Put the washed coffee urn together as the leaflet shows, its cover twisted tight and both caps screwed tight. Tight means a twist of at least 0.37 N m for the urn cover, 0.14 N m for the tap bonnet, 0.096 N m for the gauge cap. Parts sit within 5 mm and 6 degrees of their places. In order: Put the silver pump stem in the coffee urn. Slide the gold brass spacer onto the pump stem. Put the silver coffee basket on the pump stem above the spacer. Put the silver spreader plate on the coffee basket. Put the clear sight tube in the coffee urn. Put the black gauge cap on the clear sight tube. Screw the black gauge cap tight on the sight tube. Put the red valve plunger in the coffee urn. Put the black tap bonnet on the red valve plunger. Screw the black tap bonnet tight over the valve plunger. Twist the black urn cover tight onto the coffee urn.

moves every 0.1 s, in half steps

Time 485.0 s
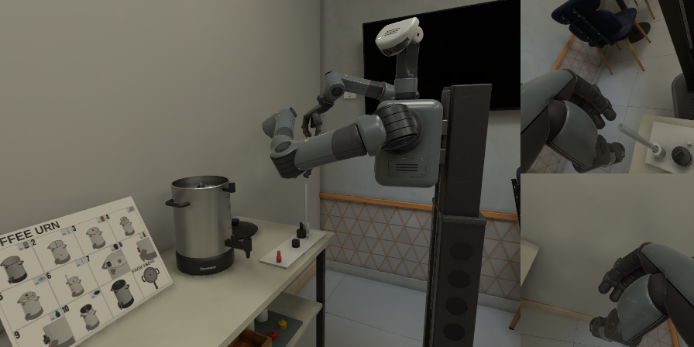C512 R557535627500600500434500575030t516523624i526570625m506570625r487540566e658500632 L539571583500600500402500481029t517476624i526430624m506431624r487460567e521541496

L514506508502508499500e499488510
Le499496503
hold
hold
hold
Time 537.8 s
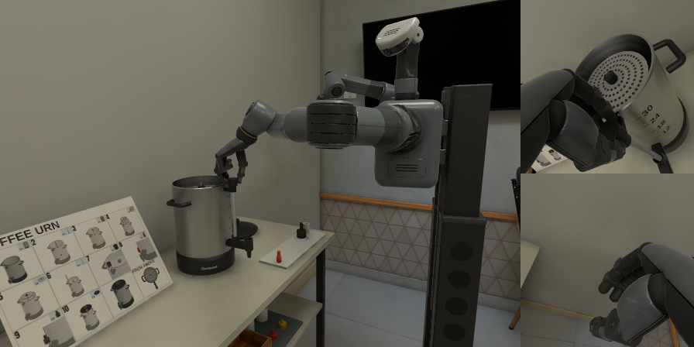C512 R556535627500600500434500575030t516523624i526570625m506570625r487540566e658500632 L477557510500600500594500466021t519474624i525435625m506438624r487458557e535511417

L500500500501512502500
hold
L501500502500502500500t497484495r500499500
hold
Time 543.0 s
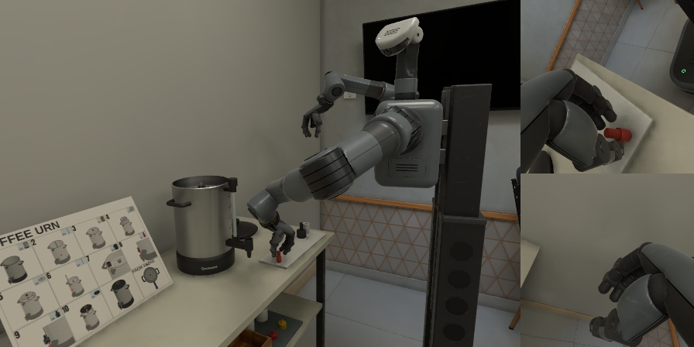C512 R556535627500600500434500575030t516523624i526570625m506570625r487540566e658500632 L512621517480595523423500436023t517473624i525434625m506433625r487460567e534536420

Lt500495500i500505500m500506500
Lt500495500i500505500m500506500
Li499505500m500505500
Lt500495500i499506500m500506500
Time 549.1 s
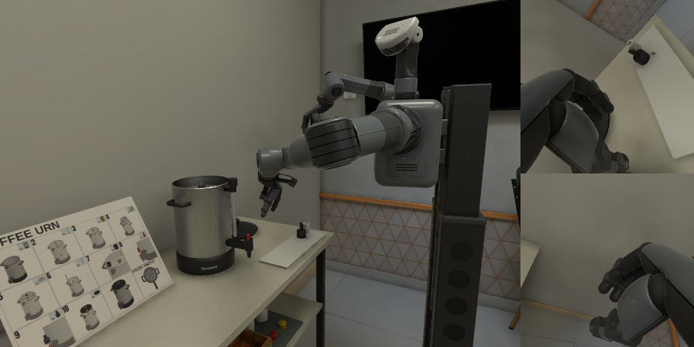C512 R556535627500600500434500575030t516523624i526570625m506570625r487540566e658500632 L505588527469595510470500405054t517488624i527418624m506418625r487460566e536520416

L534524568503460505500e482596531
L539530572503454508500e488634548
L540536579502446511500e493652575
L546540584499440510500
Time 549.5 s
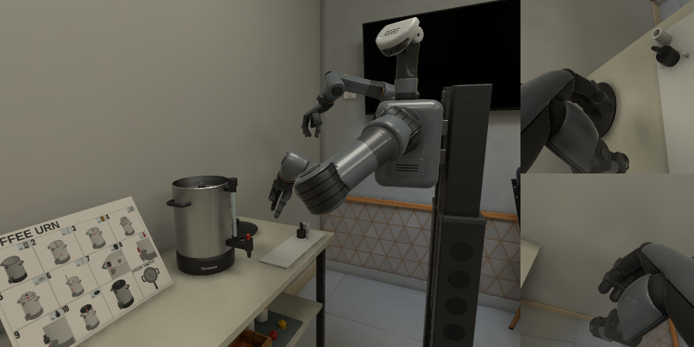C512 R556535627500600500434500575030t516523624i526570625m506570625r487540566e658500632 L513595543463593498506500400054t517488624i527418624m506418625r487460566e532546427

L559544588498436511500
L570546591498436511500
L579546587496440509500
L580540574495448508500
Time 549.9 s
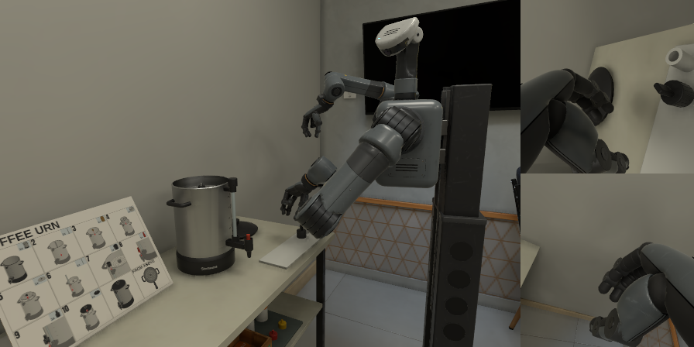C512 R556535627500600500434500575030t516523624i526570625m506570625r487540566e658500632 L529604561463591479550500413054t517488624i527418624m506418625r487460566e536572459

L574534560497460507500e543542620
L553524539498474504500
L529514520499488503500
L513506506498496501500
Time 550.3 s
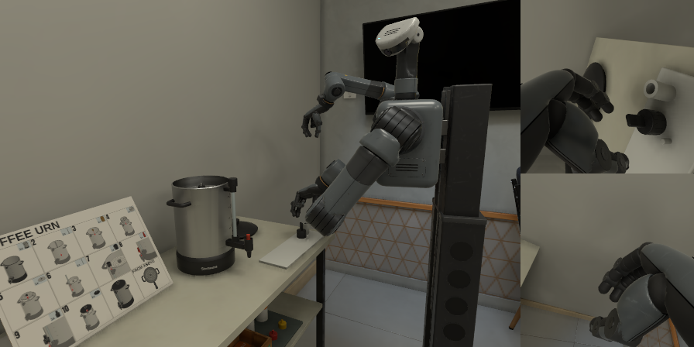C512 R557535627500600500434500575030t516523624i526570625m506570625r487540566e658500632 L539609568465589471564500423054t517488624i527418624m506418625r487460566e544578477

hold
L501500502500500500500
hold
hold
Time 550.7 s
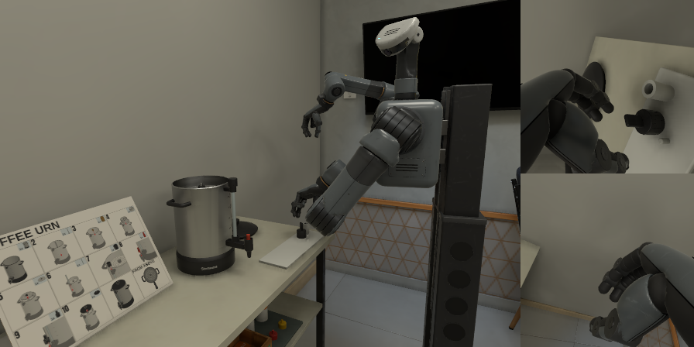C512 R556535627500600500434500575030t516523624i526570625m506570625r487540566e658500632 L539609568465589471564500423054t517488624i527418624m506418625r487460566e544579478

L500502507
L497506518
L497524521
L499544517
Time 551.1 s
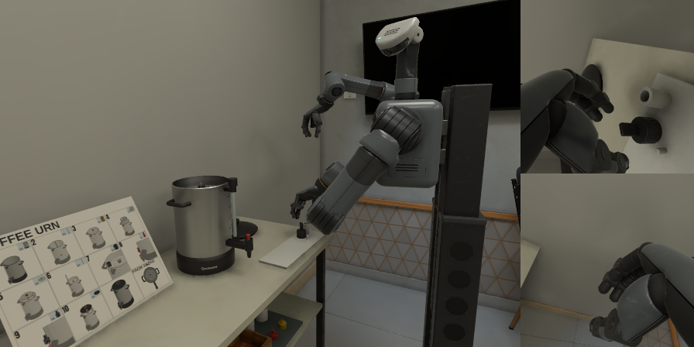C512 R556535627500600500434500575030t516523624i526570625m506570625r487540566e658500632 L538613572465589471564500423054t517488624i527418624m506418625r487460566e545579481

L502558511
L499562503
L499550498
L499530498
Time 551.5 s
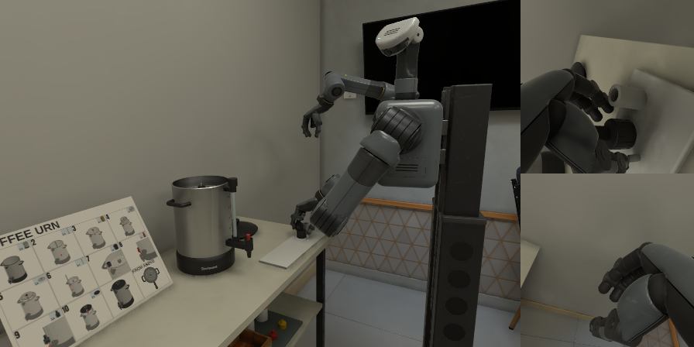C512 R556535627500600500434500575030t516523624i526570625m506570625r487540566e658500632 L538624573465589471564500423054t517488624i527418624m506418625r487460566e547580480

L500514500e497498499
L500506500e496496500
hold
Lt501500500
Lt501498500i500501500m500501500
Lt501495500i500505500m500505500
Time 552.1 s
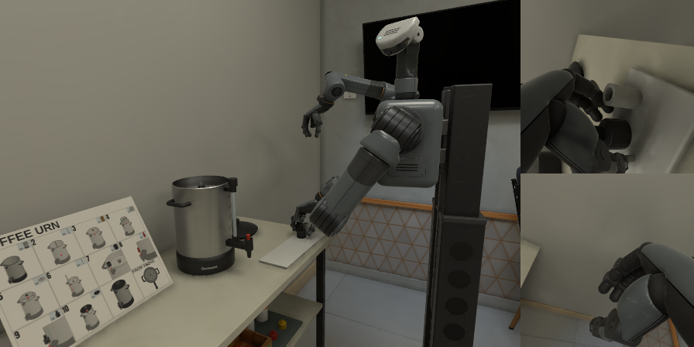C512 R556535627500600500434500575030t516523624i526570625m506570625r487540566e658500632 L539625573465589471564500423053t516488623i527418624m506418625r487460566e547580480

hold
Lt501495500i500505500m500505500
Li500505500m500505500
Lt501495500i500505500m500505500
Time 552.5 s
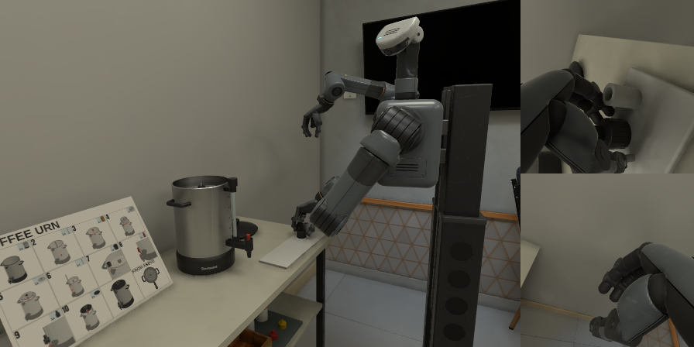C512 R557535627500600500434500575030t516523624i526570625m506570625r487540566e658500632 L539625573465589471564500423046t515486623i526424624m506425625r487460566e547580480

Li500504500m500505500
Lt501495500i500504500m500505500
Lt502495500i500504500m500505500
Lt502494500i500504500m500505500
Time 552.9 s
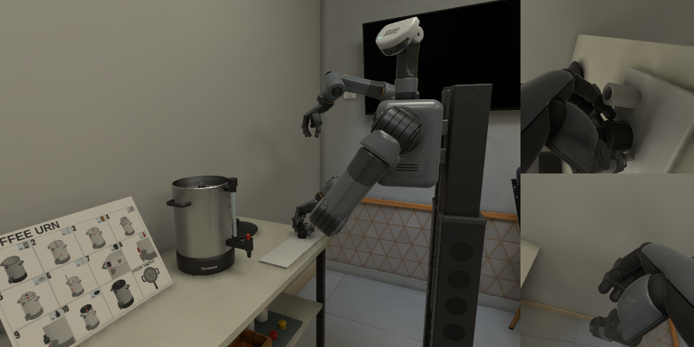C512 R557535627500600500434500575030t516523624i526570625m506570625r487540566e658500632 L539625573465589471564500423039t515485623i526430624m506430625r487460566e547580480

Li500504500m500506500
Lt501494500i500504500m500506500
Lt501493500i500504500m500506500
Lt501498500i500504500m500500499
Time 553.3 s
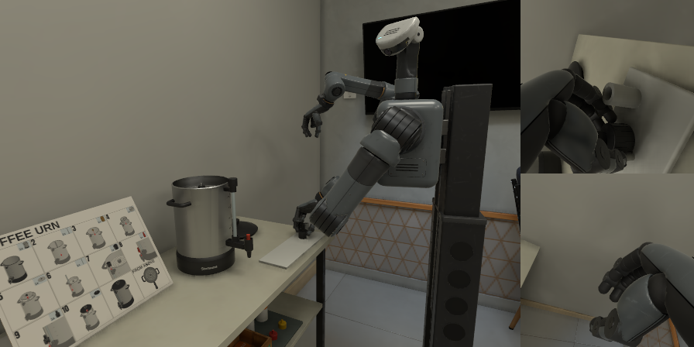C512 R557535627500600500434500575030t516523624i526570625m506570625r487540566e658500632 L539625573465589471564500423033t515485624i525435624m506436625r487460566e547580480

Li500504500
Li500504500
Lt502494500i500499500m500502500
Lt502490499i500501499m500504499r500500499
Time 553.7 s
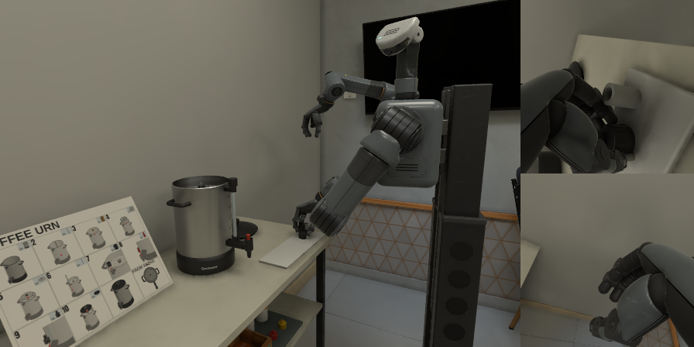C512 R557535627500600500434500575030t516523624i526570625m506570625r487540566e658500632 L539625573465589471564500423033t515485624i525437625m506435624r487460566e547580480

Lt502486499i500503499m500505499r500500497
Lt502485498i500505499m500505498
Lm500506498r500500497
L498496501t502485498i500505499r500500497
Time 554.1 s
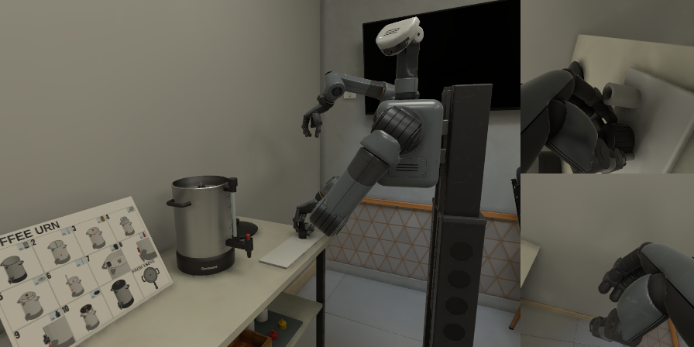C512 R557535627500600500434500575030t516523624i526570625m506570625r487540566e658500632 L539625572465589471564500423030t515483624i525437625m506436625r487460563e547580480

L497490499
L496474498t502487498r500500497
L496454493t501491499i500504499m500506498r500500497
L485436476
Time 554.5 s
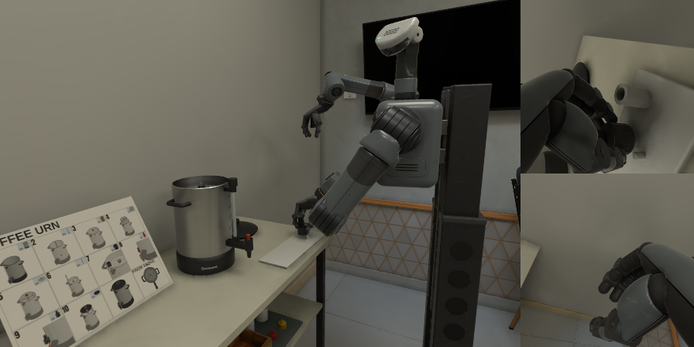C512 R556535627500600500434500575030t516523624i526570625m506570625r487540566e658500632 L538620572465589471564500423030t516482624i525437625m506435625r487460560e546580480

L467426455r500499498
L448432433t501489499i500505499e465480437
L434444419499502498500t501488498i500505498r500499499e464476417
L430456412t501487498i500506498m500507497r500499499e473474401
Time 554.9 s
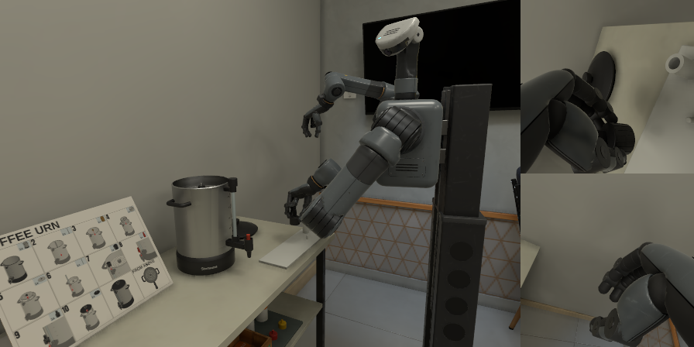C512 R556535627500600500434500575030t516523624i526570625m506570625r487540566e658500632 L528605559465589472563500423030t516483624i525437625m506436625r487459558e539576466

L428464409502504499500r500499499e483466395
L427470407502504499500r500499499e491458389
L428476406499504498500r500499499e500454388
L429478403499506498500t500487498e510444389
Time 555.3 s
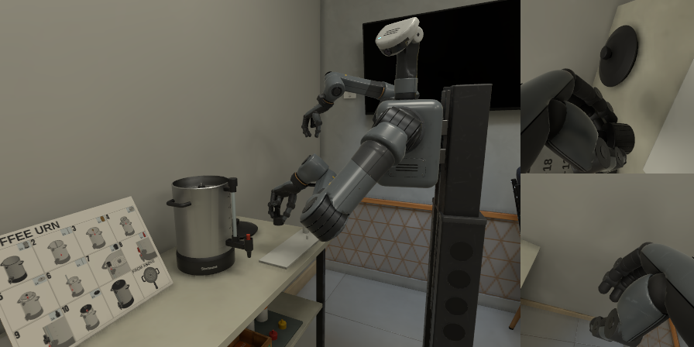C512 R556535627500600500434500575030t516523624i526570625m506570625r487540566e658500632 L512598538465590473561500421030t516482624i525437625m506436625r486458556e537567442

L431480402e517438389
L432480401502504499500e524426397
L434480400502504499500
L445480409500504500500
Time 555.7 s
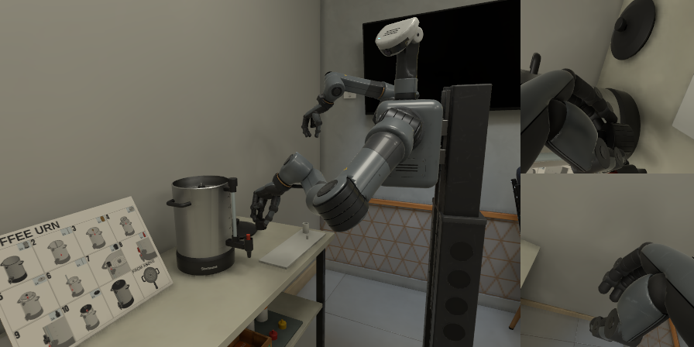C512 R556535627500600500434500575030t516523624i526570625m506570625r487540566e658500632 L496594516465591476558500418030t515482624i525437625m506435625r486457556e543551419

L458482422
L472488444500502500500
L484494467t501490499i500504499m500506498
L491496486t501491499
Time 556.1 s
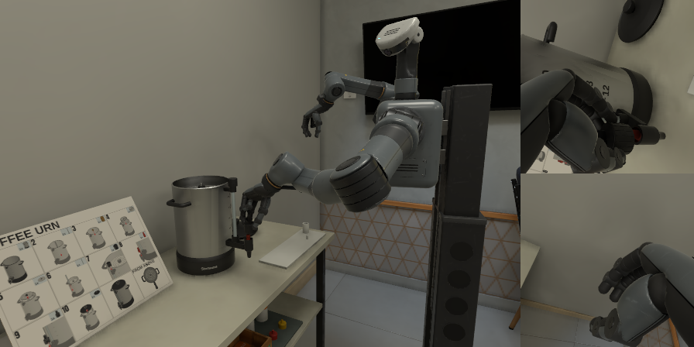C512 R556535627500600500434500575030t516523624i526570625m506570625r487540566e658500632 L490591504465591477556500417030t515482624i525437625m506435625r486457556e548539409

hold
Lr500500501
L500500500
hold
L498500501
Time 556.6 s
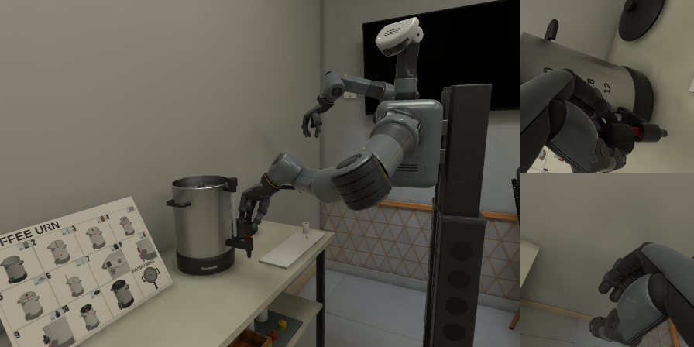C512 R556535627500600500434500575030t516523624i526570625m506570625r487540566e658500632 L489591503465591477556500417030t515483624i525437625m506435625r486457557e548538409

L498502504499500498500
L495504508
L491508513
L495514510
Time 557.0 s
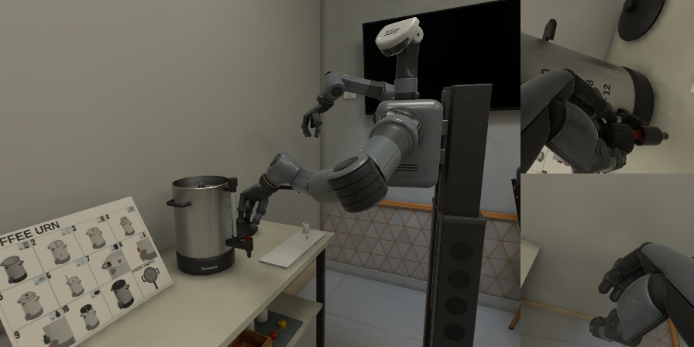C512 R556535627500600500434500575030t516523624i526570625m506570625r487540566e658500632 L488592505466591476556499417030t515483624i525437625m506435625r486457557e547540411

L499518506
L498518501
L500518500502500499500
L502520499
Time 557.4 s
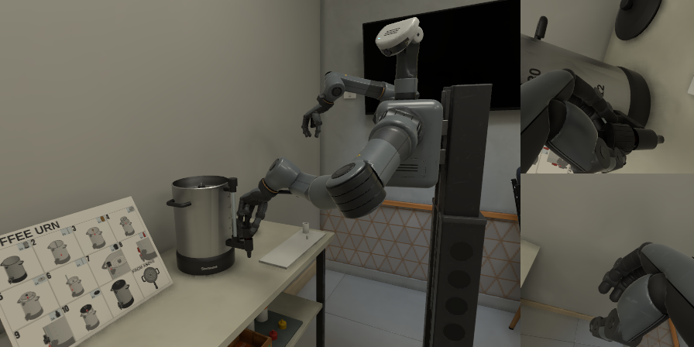C512 R556535627500600500434500575030t516523624i526570625m506570625r487540566e658500632 L488595506466591476556500417030t515483624i525437625m506435625r486457557e547543412

L500520500
L500516500
L500510500
Lt500488498
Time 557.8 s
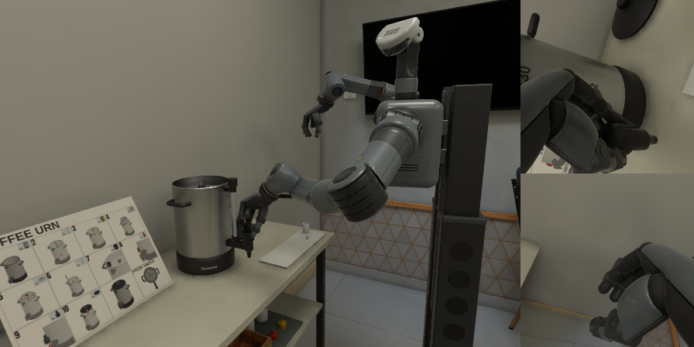C512 R557535627500600500434500575030t516523624i526570625m506570625r487540566e658500632 L488598506466591477556500417030t516483624i525437624m506436624r486457557e547545412

Lt500487498i500504499m500506498
Lt501486498i500505499
Lr500500499
Li500504499
L499504498500510500500t501487498
L501504497500524500500
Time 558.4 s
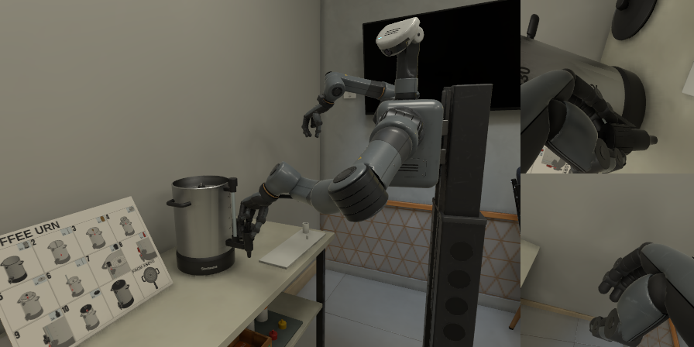C512 R557535627500600500434500575030t516523624i526570625m506570625r487540566e658500632 L488598506465591478554500416030t515483624i525438624m506437624r486457556e548544412

L503504498499548498500
L507506496499574498500
L507504493499574498500t500487498m500505498
L506504494501560497500i500503499
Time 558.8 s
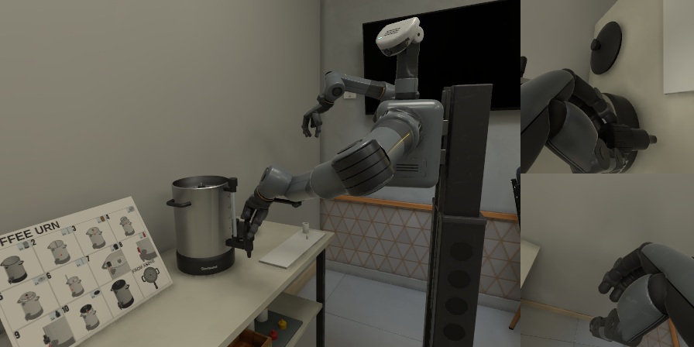C512 R557535627500600500434500575030t516523624i526570625m506570625r487540566e658500632 L489598506458591494511499401030t515483624i525438624m506436624r486457556e548529407

L504504495501552497500e480430506
L503504493502548499500
L501504494500548500500t502488499
L501504494499550498500
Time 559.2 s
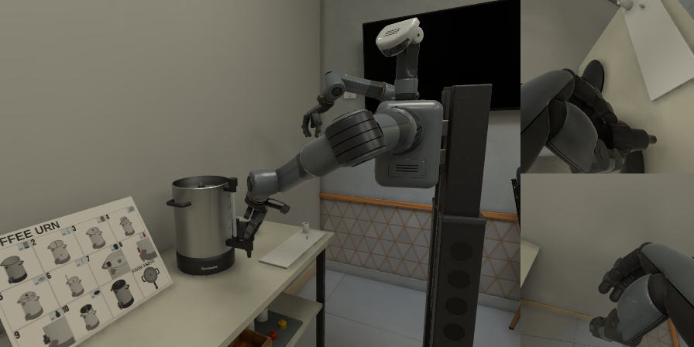C512 R557535627500600500434500575030t516523624i526570625m506570625r487540566e658501632 L490599505459591510474499403030t514483623i525438624m506436624r486457556e544517409

L501504494499552498500e485514510
L502504496499552498500e490538506
L503504493499566498500
L504504491501586497500
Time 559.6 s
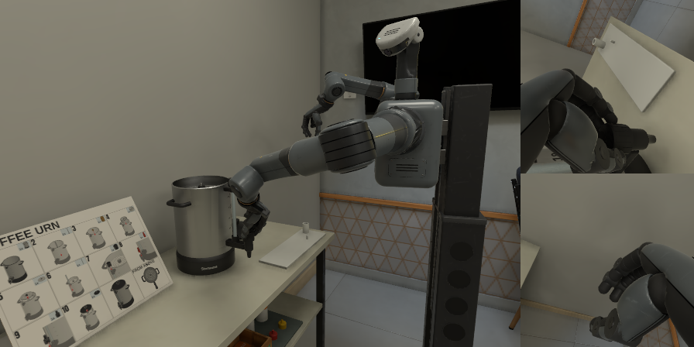C512 R557535627500600500434500575030t516523624i526570625m506570625r487540566e658500632 L490599504466591525437498423030t515483624i525438624m506436624r486457556e541523412

L502504492501596497500
L500504493498594497500e448540557
L501502494498574497500
L502502496499550498500
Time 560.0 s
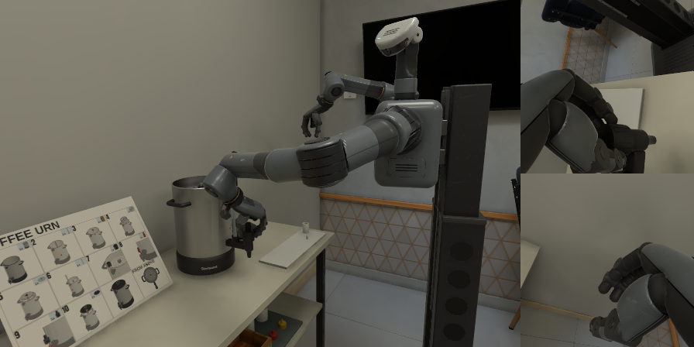C512 R556535627500600500434500575030t516523624i526570625m506570625r487540566e658500632 L490599503489591540403499476030t515484624i525438624m506437624r486457556e531531422

L505502497499528498500
L506502498499512498500
hold
hold
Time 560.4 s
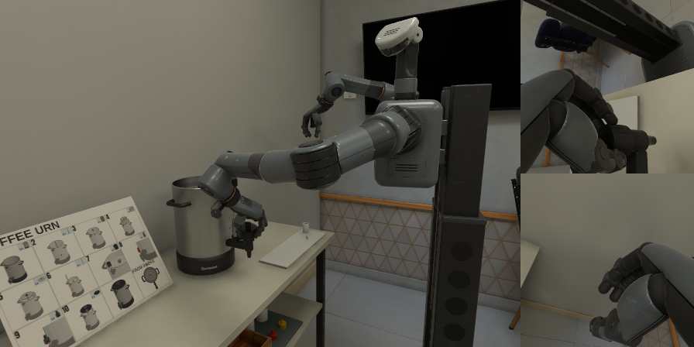C512 R556535627500600500434500575030t516523624i526570625m506570625r487540566e658500632 L490599503494591541401499489031t514485624i525439624m506437624r486457556e529532425

Lt502491499i500501500m500503499
Lt500498500i500501500m500501500
L506502501499502498500t500501500i500499500m500499500
L504502500499500498500t500501500i500498500m500498500
L504498500500490500500t500501500i500497500m500497500
L504492502502474499500t500501500i500497500m500497500
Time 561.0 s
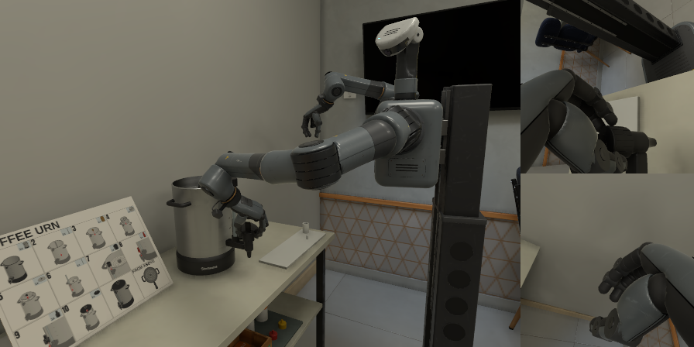C512 R556535627500600500434500575030t516523624i526570625m506570625r487540566e658500632 L491599503493591541401499486036t514488624i525437624m506436624r486457556e530532424

L504492502502450499500t501504499i501490500m500490500r500501503
L504496502501428502500t502503499i501487500m500488500r500502506e542466450
L505500504501414502500t503501500i501489501r500503507
L503500505503412501500t502497500i501493500r500501506
